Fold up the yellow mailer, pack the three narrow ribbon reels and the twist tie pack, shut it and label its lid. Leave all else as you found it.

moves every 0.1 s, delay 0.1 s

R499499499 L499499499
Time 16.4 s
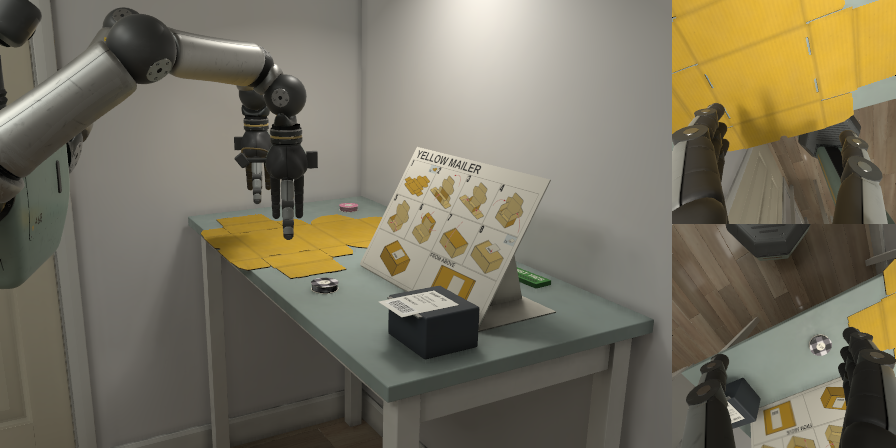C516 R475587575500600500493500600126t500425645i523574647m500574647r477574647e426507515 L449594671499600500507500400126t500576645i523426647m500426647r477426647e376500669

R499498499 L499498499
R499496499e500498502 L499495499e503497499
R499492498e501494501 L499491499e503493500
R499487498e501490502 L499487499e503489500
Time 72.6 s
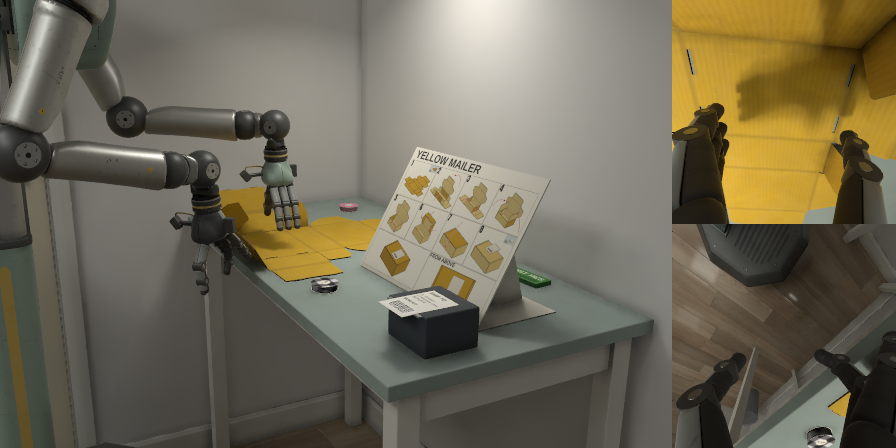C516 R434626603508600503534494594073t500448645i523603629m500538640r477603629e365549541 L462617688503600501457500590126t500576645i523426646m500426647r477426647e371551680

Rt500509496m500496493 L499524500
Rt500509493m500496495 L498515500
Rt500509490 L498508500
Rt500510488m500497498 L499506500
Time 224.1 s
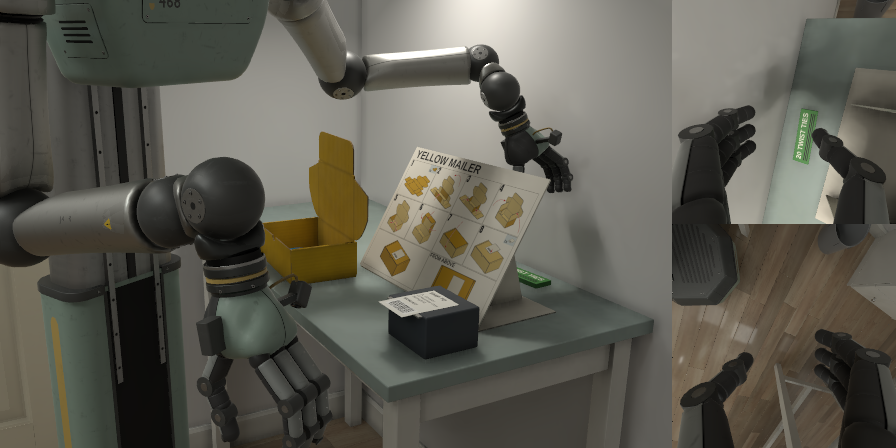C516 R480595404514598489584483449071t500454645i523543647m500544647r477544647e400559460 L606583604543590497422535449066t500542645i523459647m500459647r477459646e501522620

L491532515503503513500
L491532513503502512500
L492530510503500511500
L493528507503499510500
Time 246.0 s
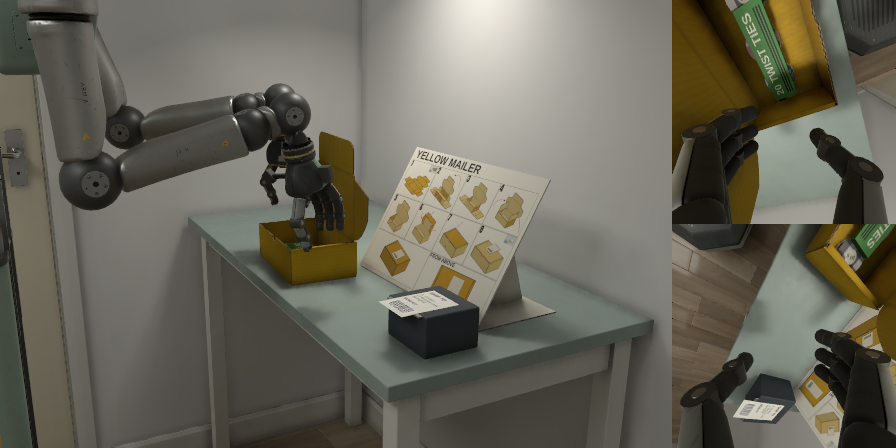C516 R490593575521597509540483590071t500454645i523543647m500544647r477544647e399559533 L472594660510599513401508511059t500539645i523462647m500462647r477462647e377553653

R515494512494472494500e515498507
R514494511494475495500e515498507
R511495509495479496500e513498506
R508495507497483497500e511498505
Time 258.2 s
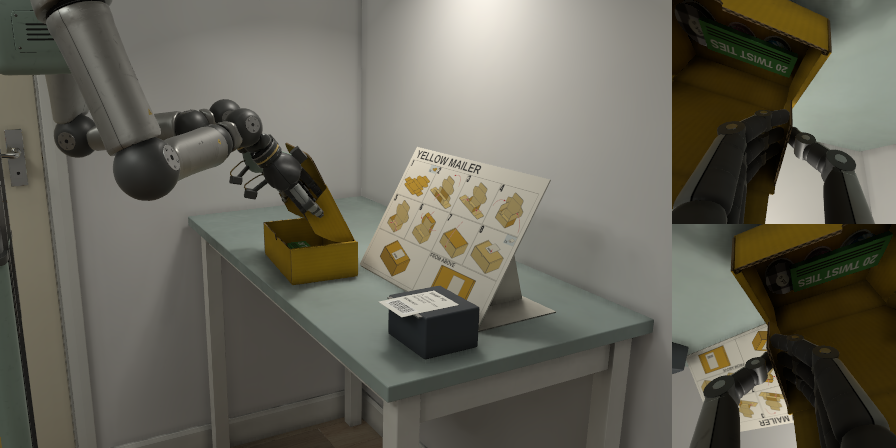C516 R486593614565572525481484597000t500483643i523495643m500499645r477503647e426550516 L470591659564572524449516585000t500510643i523497643m500494645r477490647e345558653

R487515494507501483500t500513495m500489493 L488514496507500483500
R488515494507500484500 L489514497507500483500
R492512495504499486500 L491511498507501487500
R494511495500498488500 L493509499508502491500
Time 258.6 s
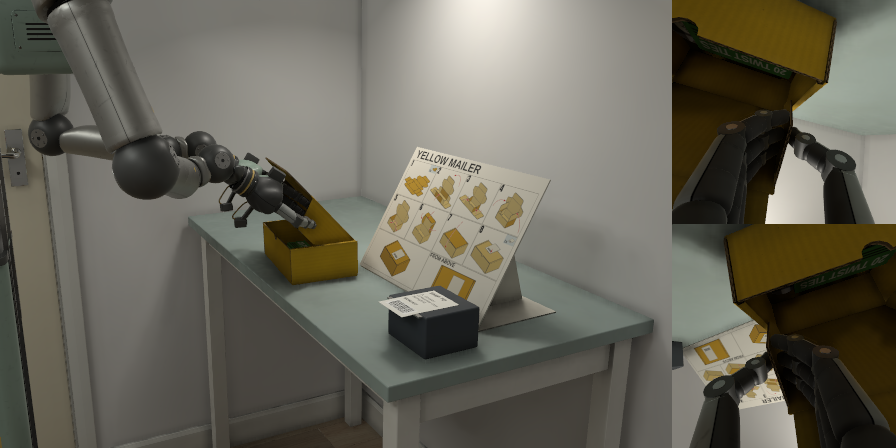C516 R482599612578555530477481595000t500483643i523494643m500499644r477503647e425550515 L467596658578555529454519587000t500510643i523497643m500494645r477490647e335557652

R496509496499498489500 L495507501508503493500
R496510496499498489500 L495509501508503493500
R495513496502499487500e493504507 L494512501508501489500
R495515496505500486500t500509497i500494497m500491495r500490495 L494514499507500487500t500491497i500504499m500510495r500511496
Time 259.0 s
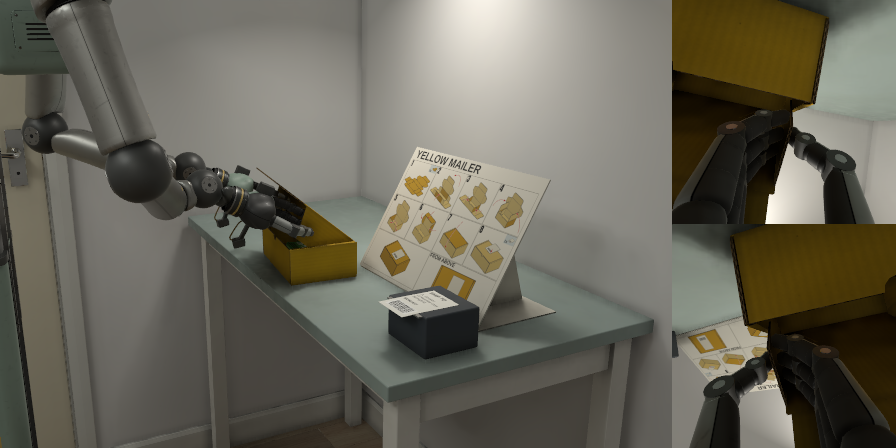C516 R481603611586539533470487595000t500483643i523495643m500499644r477502647e421552517 L465601658586539532460513591000t500509643i523497643m500494645r477490647e331556654

R496510497504500491500t500503499i500498499m500497498r500497498 L495509499504500491500t500497499i500501499m500504498r500504498
Rt500499500i500500499m500501500r500501500 L498503500501500496500t500501500i500500499m500499500r500499500
R500501498i500500499 Li500500499
Rt500499500i500500499r500500499 Lt500501500i500499500r500499500
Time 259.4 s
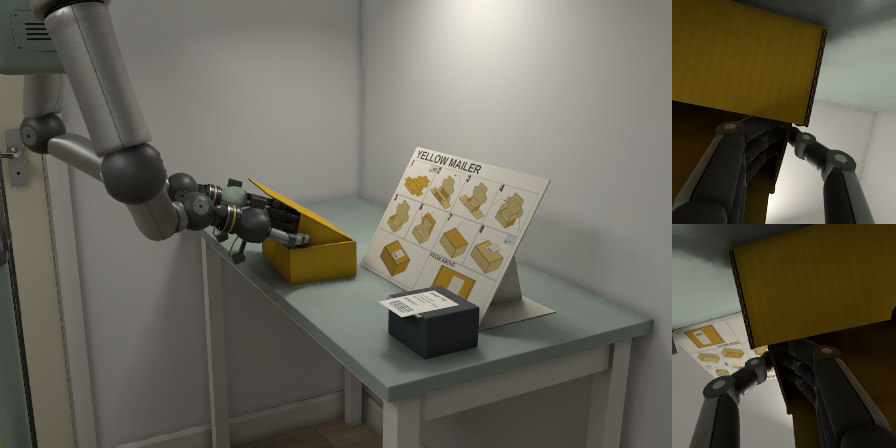C516 R480606610589531534469486594001t500482643i523497643m500501645r477505647e419553519 L464603658589531533461514591001t500511644i523496643m500492646r477488648e330556653

Rt500499500i500501500m500500499r500500499 Lt500501500m500500499
Rt500496500i500502500m500502499r500502499 Lt500503499i500497500m500498499r500498499
Rt500492500i500511501m500510500r500509499 Lt500508500i500491501m500491500r500492499
Rt500492501i500517502m500515501r500514500 Lt500508501i500488503m500488501
Ri500518503m500516502 Lm500492501r500495500
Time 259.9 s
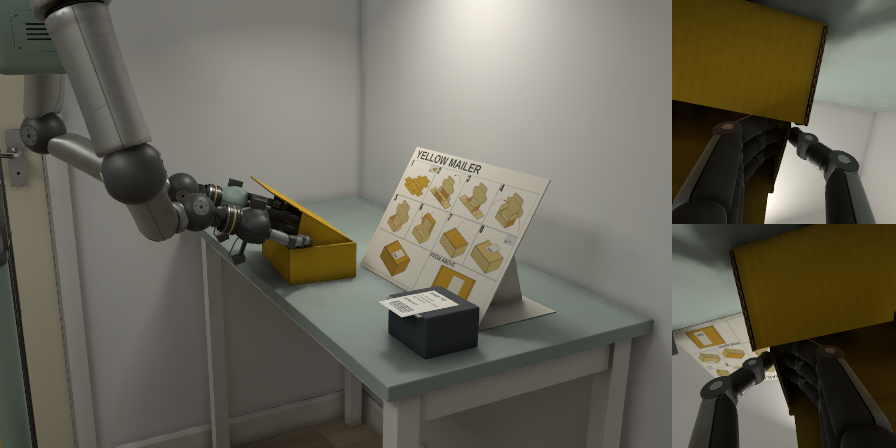C516 R480606610589531534469486594007t500479643i523500644m500504644r477508646e419553519 L464603658589531533461514591006t500513643i523493643m500489645r477485647e330556653

Rt500498501i500513502m500510501 Lt500504501i500493502m500496501
Rm500505501r500503500
Rt500501501 Li500498501
Rt500502500
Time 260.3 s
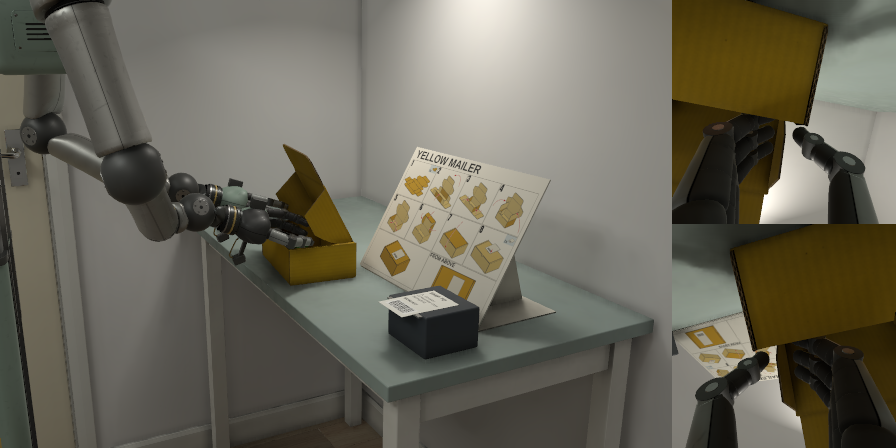C516 R480606610589531534469486594027t500474644i523517646m500518646r477519647e419553519 L464603658589531533461514591021t500519645i523482646m500481646r477480647e330556653

Rt500503500
Rt500503500
Rt500503500
Rt500503500
R497499499t500501500i500502500m500501500 L497498499t500502500i500499500m500499500
R489496495t500501500 L489495495
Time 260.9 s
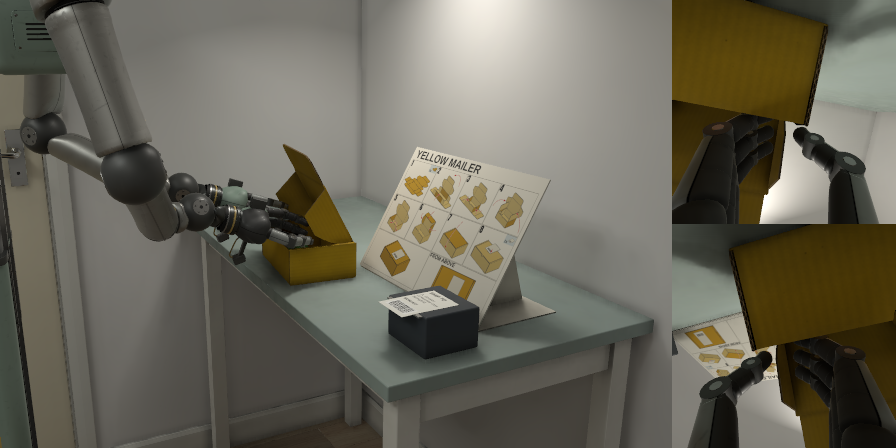C516 R480606610589531534469486594023t500478645i523518646m500519646r477519646e419553519 L464603658589531533461514591021t500520645i523481647m500481646r477480647e330556653

R480492491t500499500i500502500m500502500r500502500e487503491 L480492492t500502500i500498500m500498500r500499500
R474491489e479504488 L474491490
R475491490r500501500e477504489 L475491490t500501500
R486494494e486502494 L485494494r500499500
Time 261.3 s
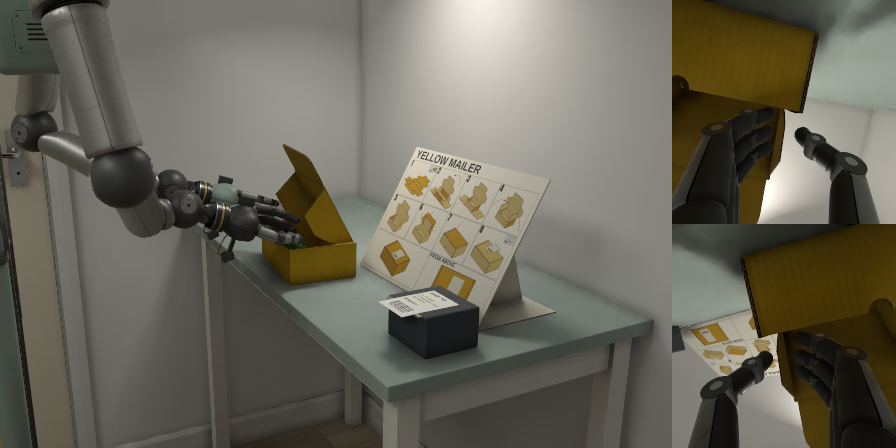C516 R473604607589532534469486594025t500478645i523520646m500520646r477521646e414554515 L457601655589531533461514591025t500522645i523480647m500479646r477480647e324554653

R496498498
L501500500
hold
hold
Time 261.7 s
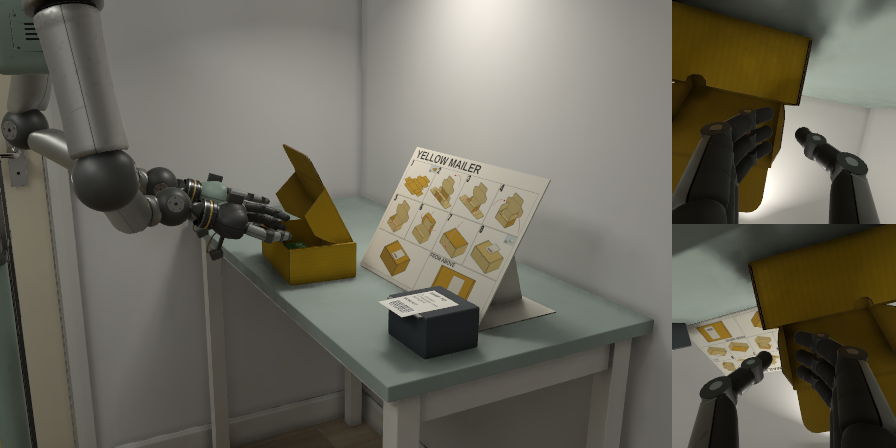C516 R469602606589531534469486594026t500477645i523521646m500521646r477521647e411555514 L453599654589531533461514591026t500522645i523479647m500479646r477479647e321553653

hold
L498499499
R498499499 L498499499
hold
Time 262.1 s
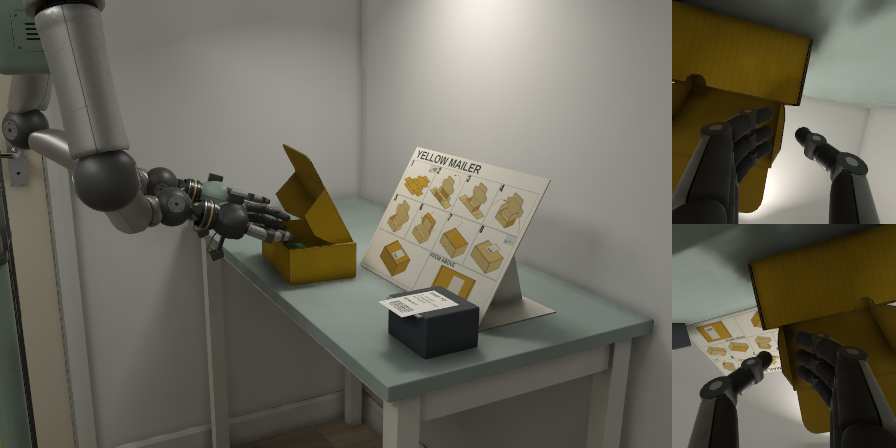C516 R469602606589531534469486594026t500477645i523521646m500521646r477521647e410555514 L453599654589531533461514591026t500522645i523479647m500479646r477479647e321553652

hold
hold
R496492502505502505500t500496500i500504500m500504500r500504500e493501497 L500496508493498503500t500504500i500496500m500497500r500496500
R493484503510504510500t500498500i500502500m500502500r500502500e487502493 L501492516486496506500t500502500i500498500m500498500r500498500
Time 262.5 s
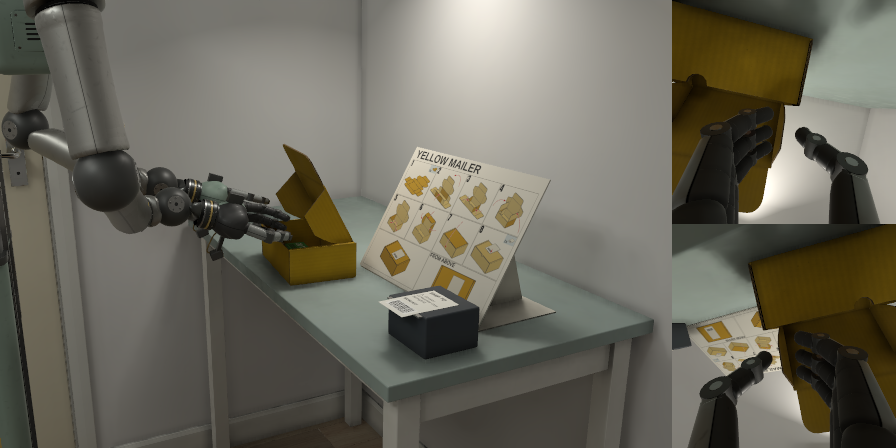C516 R469602606589532534469485594026t500477645i523521646m500521646r477521647e410555514 L453600654589532533461515591026t500522645i523479647m500479646r477479647e321553652

R492481504512505512500t500495500i500505500m500505500r500505500e488501493 L501490520483495507500t500505500i500495500m500495500r500495500
R493482504512505512500t500498500i500502500m500502500r500502500 L501491520483495506500t500502500i500499500m500499500r500499500
R493482504512504512500t500495500i500505500m500505500r500504500 L502491521483495506500t500505500i500496500m500496500r500496500
R493483504512504512500t500495500i500505500m500505500r500505500 L503492521483496507500t500502500i500499500m500499500r500499500
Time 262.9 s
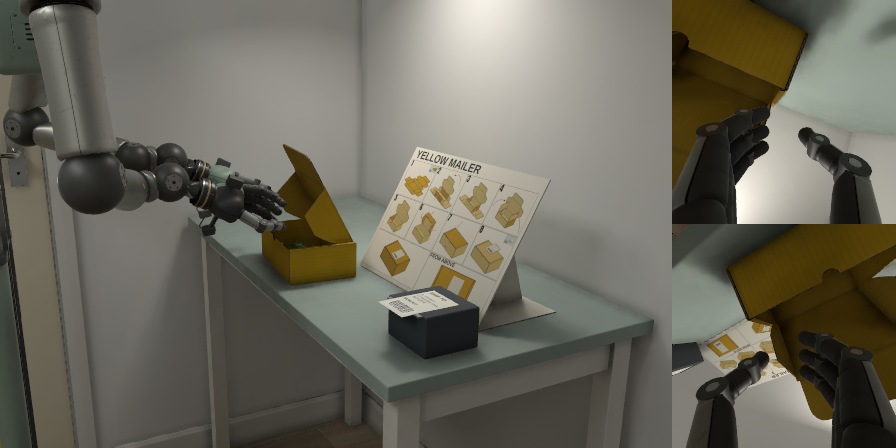C516 R466594608585541534481464591034t500473645i523525646m500525647r477525647e406555511 L454596663582549529452532582033t500526645i523475647m500475647r477475647e320552657

R494483504512505512500 L505492519483496507500t500505500i500495500m500496500r500496500
R494482504512505512500 L507492517484495506500t500501500i500498500m500499500r500499500
R495482504512504512500 L508493515484495506500t500504500i500495500m500495500r500496500
R496482505512504512500 L510493514483494506500t500501500i500499500m500498500r500498500
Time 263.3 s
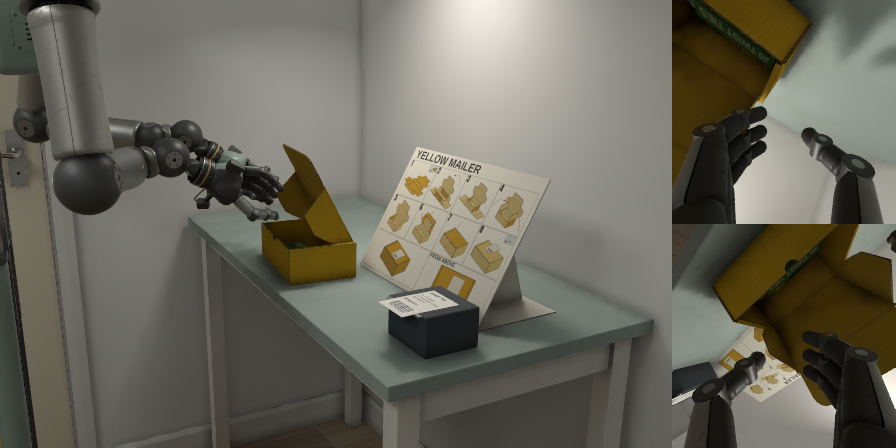C516 R463587610579550537495445584043t500469645i523529646m500529647r477530647e404555510 L456593670575563520443545569039t500530645i523472647m500472647r477472647e322551664

R499483505512504512500 L513495512483494506500t500505500i500496500m500495500r500495500
R499483506512505512500e505499501 L516496511483494507500t500501500i500499500m500499500r500499500
R501483505511505512500e506499501 L518497508483494507500t500504500i500496500m500496500r500496500
R502482506512504512500e506500500 L521497506483493506500t500502500i500499500m500499500r500499500
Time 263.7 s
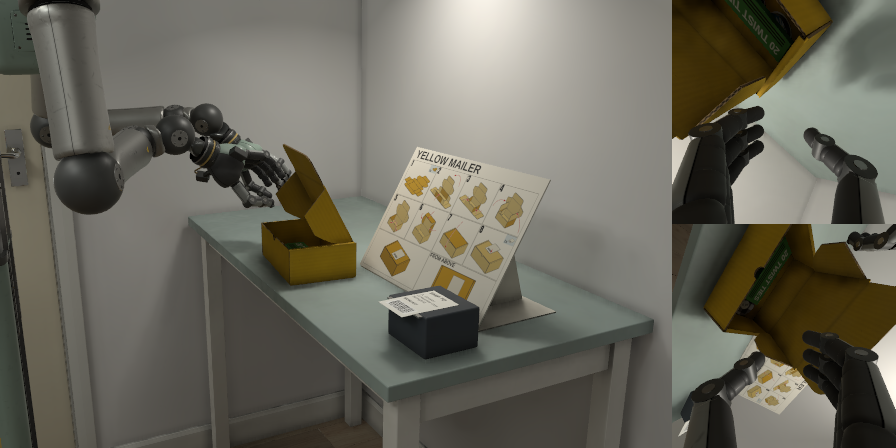C516 R463580613572556541512432572043t500469645i523530646m500530647r477530647e405555510 L463592676566574510433554551046t500532645i523469647m500469647r477469647e332554663

R503482507512504512500e506500499 L523499504484493506500t500505500i500496500m500496500r500495500
R504483507512504512500e507498499 L525499502484493506500t500502500i500499500m500499500r500499500
R504483508512504512500e507497497 L526499501484493506500t500504500i500496500m500496500r500496500
R505483508512504512500 L526500501484493506500t500501500i500498500m500499500r500499500
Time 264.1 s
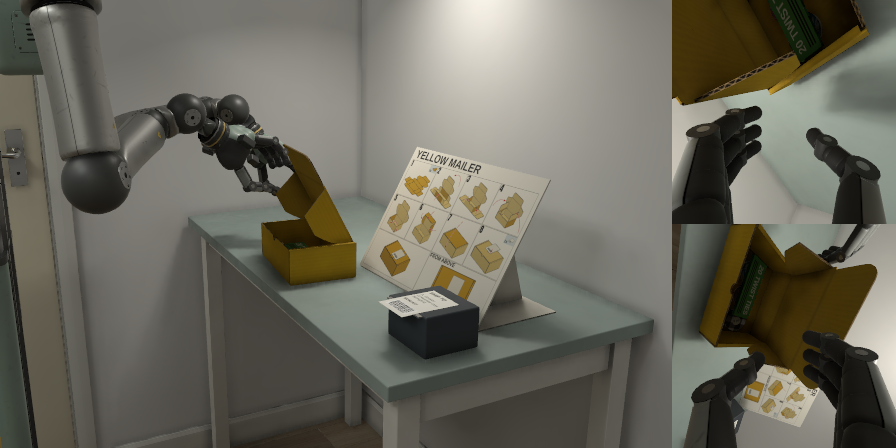C516 R465573616564560547530424558043t500469645i523530646m500530647r477530647e408554510 L473592679559581498423557529051t500535645i523467647m500466647r477466647e355558655

R505482508512504512500 L526500502484493506500t500505500i500495500m500495500r500495500
R504482509512505512500 L527499503484492506500t500502500i500499500m500499500r500499500
R504482509512505512500 L527499503485492506500t500505500i500496500m500496500r500496500
R504481509513504512500 L527499503485492506500t500501500i500499500m500499500r500499500
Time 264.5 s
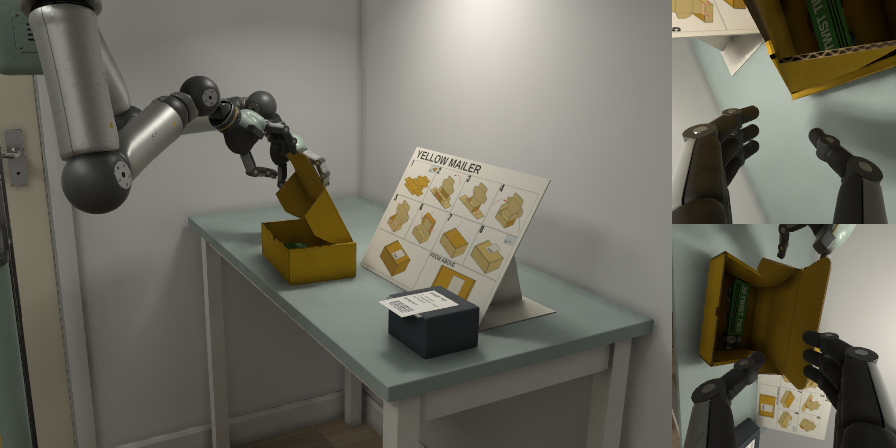C516 R467566621557562554547422541043t500469645i523530646m500530647r477530647e408554509 L485592680552584485416554507057t500538645i523463647m500463647r477463647e379553652

R504482508513504512500 L526499503484492506500t500504500i500495500m500495500r500495500
R503486507511504512500 L525500504485493506500t500501500i500498500m500498500r500498500
R501491504507502508500 L526499504484492506500t500505500i500495500m500495500r500496500
L525500504485492506500t500502500i500499500m500499500r500499500
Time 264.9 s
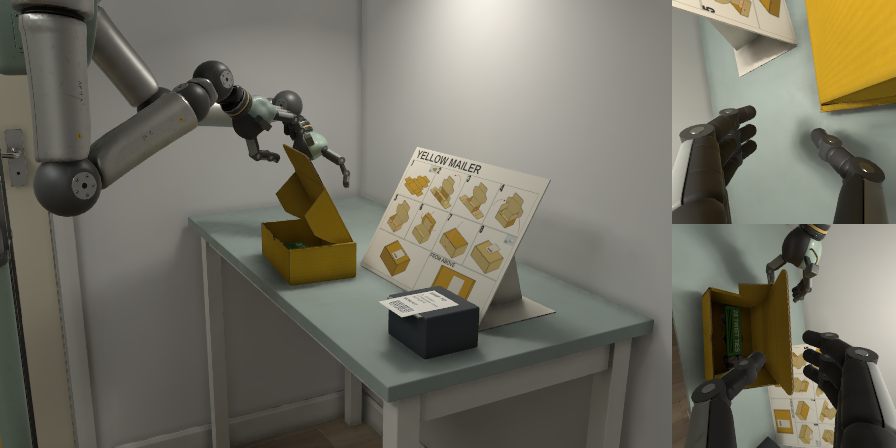C516 R470559624550562561563426524043t500469645i523530646m500530647r477530647e393558520 L497592681547583470412544485063t500541645i523460647m500460647r477460647e396543657

L525502498486493506500t500505500i500496500m500496500r500496500
L524505491489494505500t500507500i500494500m500494500r500493500
L521510480493496503500t500510500i500490500m500490500r500490500
L519514468496497501500t500512500i500489500m500489500r500489500
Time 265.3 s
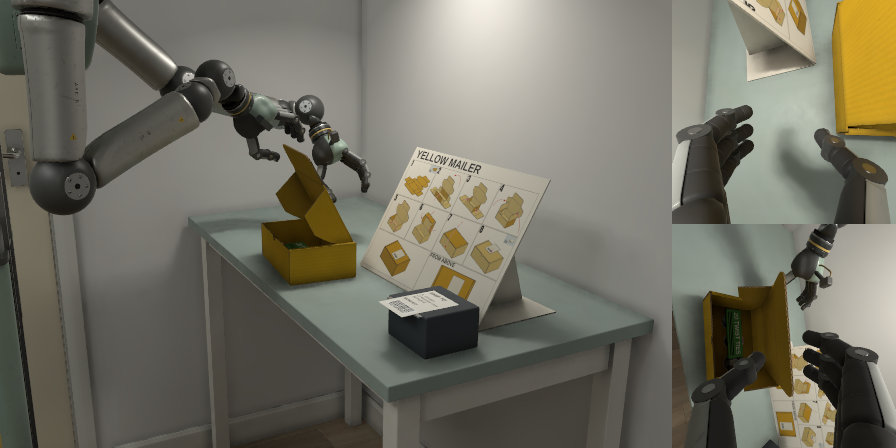C516 R470559624549561562563426524043t500469645i523530646m500530647r477530647e389558523 L508594680543580458411532469073t500546645i523455647m500455647r477455647e407532666

R498499500 L518518460t500512500i500488500m500488500r500488500
L516518460t500513500i500488500m500488500r500488500
L509512474501500500500t500510500i500491500m500491500r500491500
L502503490
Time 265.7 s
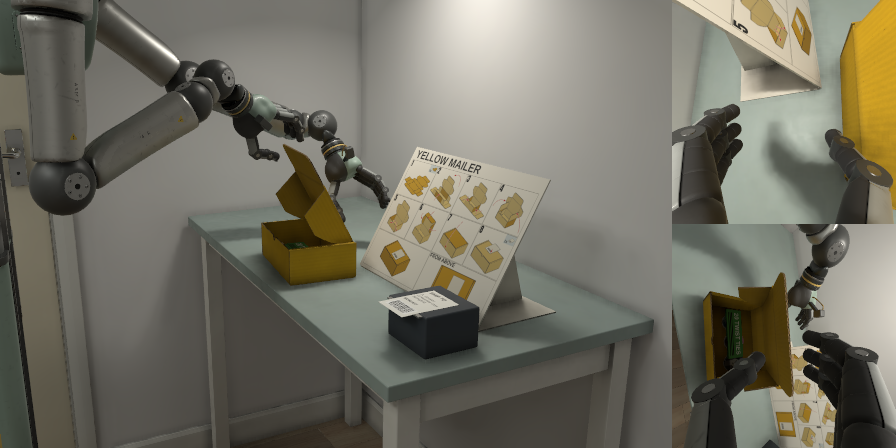C516 R469559624549561562563426524043t500469645i523530646m500530647r477530647e389558523 L516602664543579457411531467101t500560645i523441647m500441647r477441647e411529663

Lr500498499
hold
hold
hold
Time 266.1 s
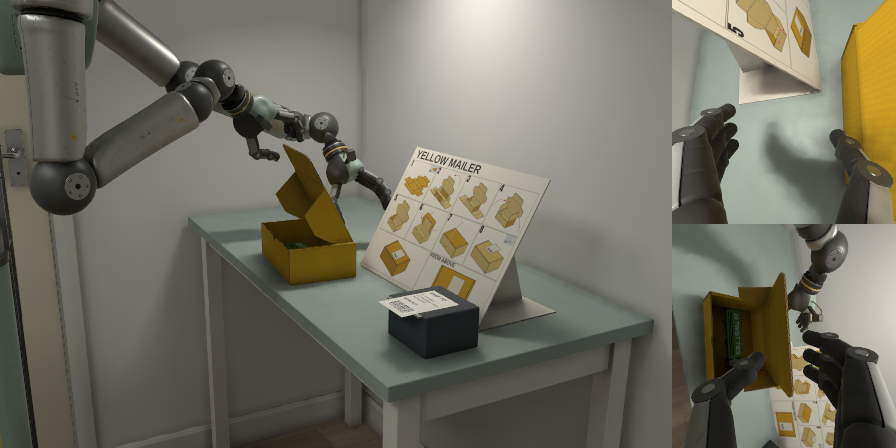C516 R469559624549561562563426524043t500469645i523530646m500530647r477530647e390558523 L516602663544579457411531467108t500564645i523438647m500438647r477438647e412529662

hold
R500500499
hold
hold
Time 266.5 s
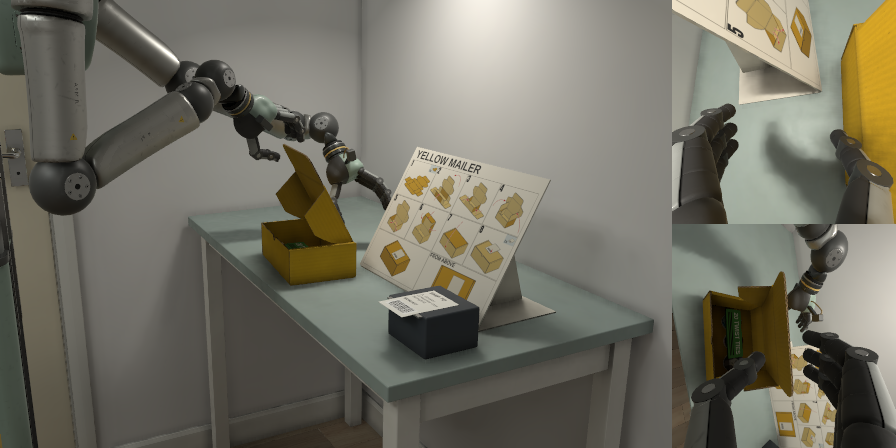C516 R470559624549561562563426524043t500469645i523530646m500530647r477530647e389558523 L516602663544579457411531467109t500564645i523438647m500438647r477437647e412529662

hold
R503505506t500501500r500499500 L498502494
R508511513t500506499i500497500m500497500r500497500 L498504488
R511514516t500501500i500499500m500499500r500499500 L498506485
R511514516t500504500i500496500m500496500r500496500 L498505486
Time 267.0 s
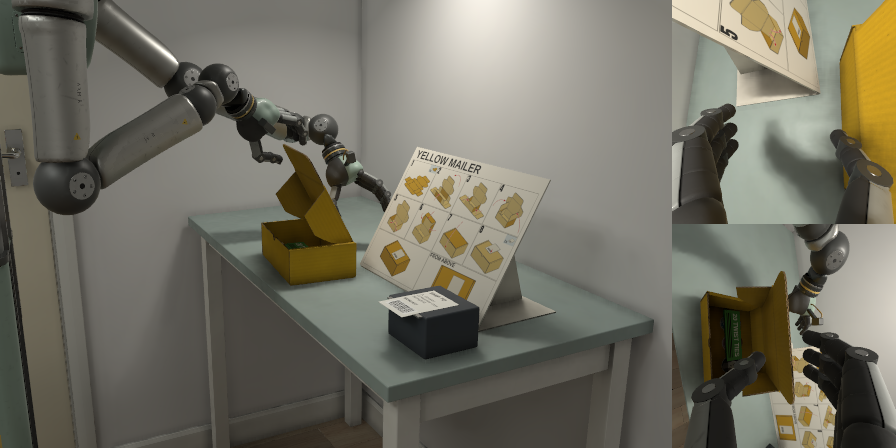C516 R472562628549561562563426524040t500471645i523529646m500529647r477528647e393559525 L516604660544579457411531467109t500564645i523438647m500438647r477437647e411531659

R510513516t500504500i500495500m500495500r500495500 L496503490
R509512514 L494500495
R505507509t500506498m500497499r500497499 L494498498
Rt500501500i500499500m500499500r500499500
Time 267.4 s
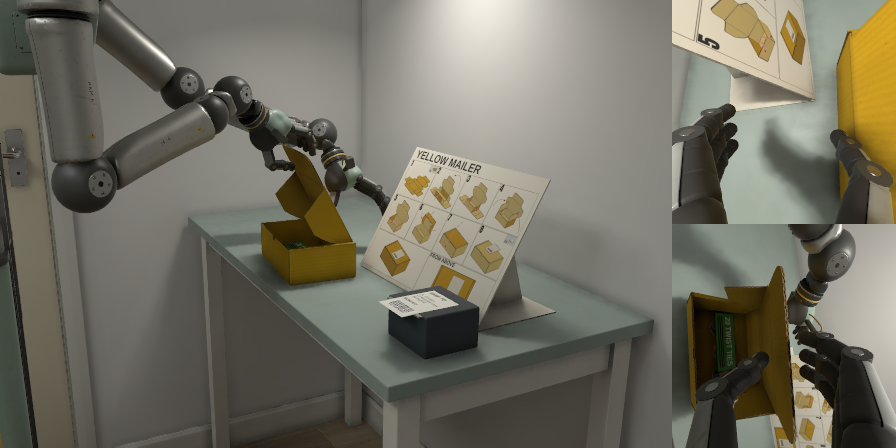C516 R477568634549562562563426524032t500474645i523524646m500524647r477524647e397559529 L515605657544579457411531467109t500564645i523438647m500438647r477437647e409533657

Rt500504500i500498500m500498500r500497500
Rt500509498i500494499m500495499r500494499 L499499499
Rt500501501i500498500m500498500r500498500
Rt500502501i500496500m500496500r500496500
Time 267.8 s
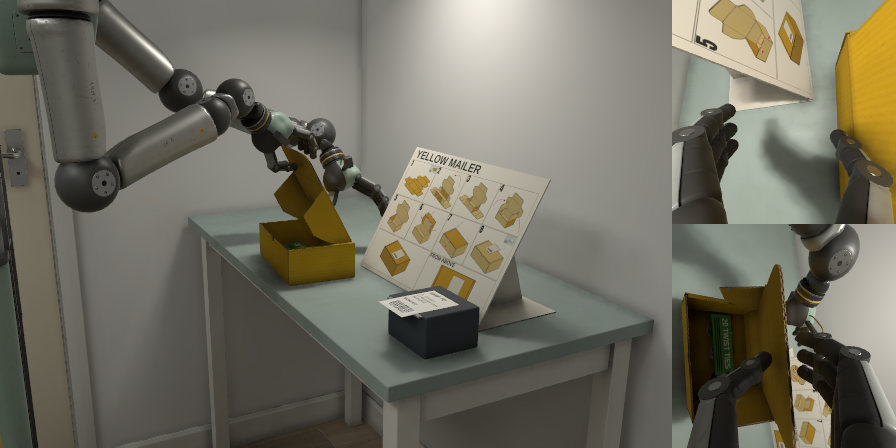C516 R477568634549561562563426524023t500480644i523521646m500521646r477520646e397559529 L515605657544579457411531467109t500564645i523438647m500438647r477437647e409533657

Rt500502502i500496501m500497501r500497501
Rm500496501r500496501
Rt500505500i500495500m500496500r500495500
Rt500506500i500494500m500495500r500494500
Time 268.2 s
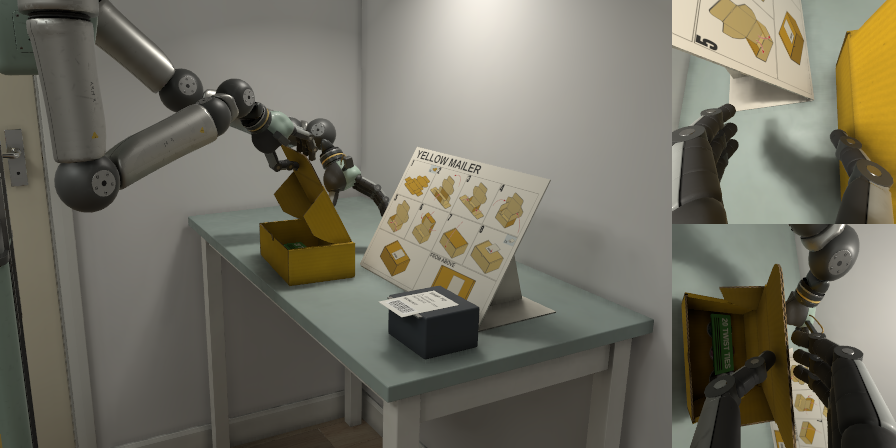C516 R477568634549561562563426524018t500482645i523517647m500518647r477517647e397559529 L515605657544579457411531467109t500564645i523438647m500438647r477437647e409533657

Rt500506500i500494500m500495500r500494500
Rt500506500i500495500m500495500r500495500
Rt500506500i500494500m500495500r500494500
Rt500504500i500494500m500495500r500494500
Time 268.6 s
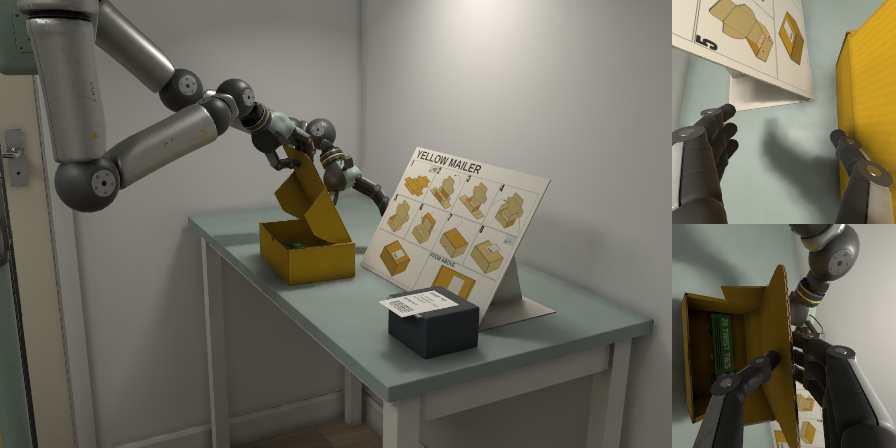C516 R477568634549561562563426524007t500487645i523511647m500512647r477511647e397559529 L515605657544579457411531467109t500564645i523438647m500438647r477437647e409533657

Rt500500499i500499500m500495500r500494500
Rm500494500
Rt500508497i500494498m500497499r500497499
Rt500518492i500488495m500494496r500493496
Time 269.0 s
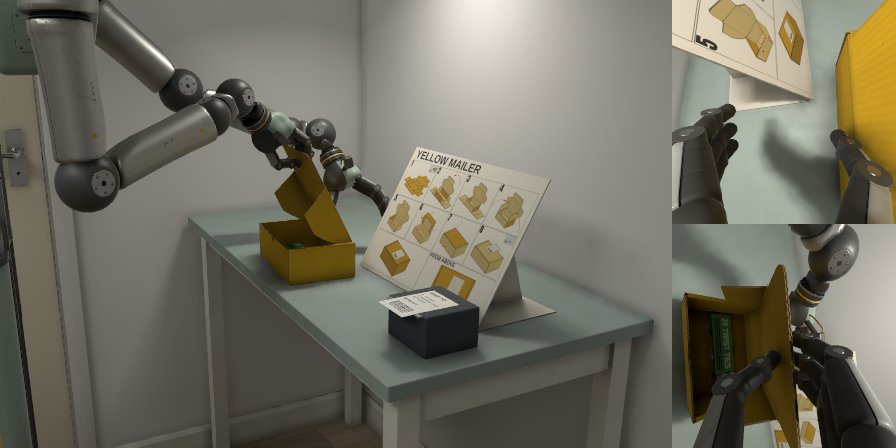C516 R477568634549561562563426524002t500487645i523510648m500507647r477504647e397559529 L515605657544579457411531467109t500564645i523438647m500438647r477437647e409533657

Rt500526486i500484493m500490494r500489494
Rt500526486i500483493m500488494r500489494
Ri500483492
R499499499501500499500m500488494
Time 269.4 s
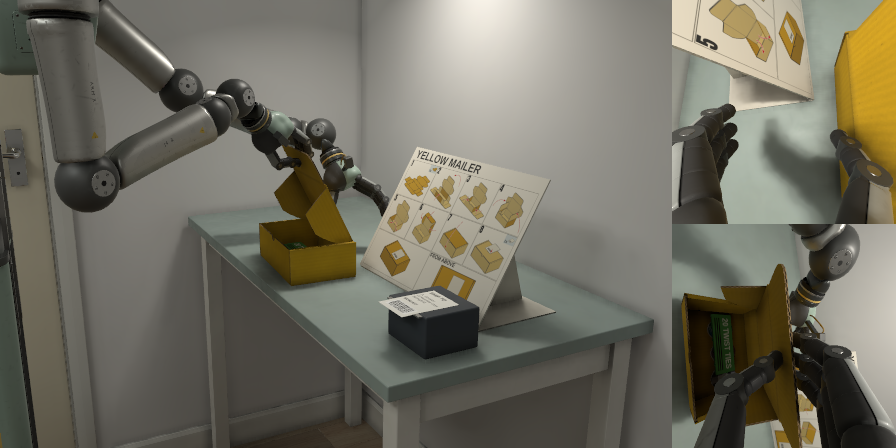C516 R477569634549562562563426524000t500491644i523509647m500507646r477504646e397559529 L515605657544579457411531467109t500564645i523438647m500438647r477437647e409533657

R497500499502500495500
R494502498503500491500r500488493
R493503497504500489500
R493504497504500489500e497498481
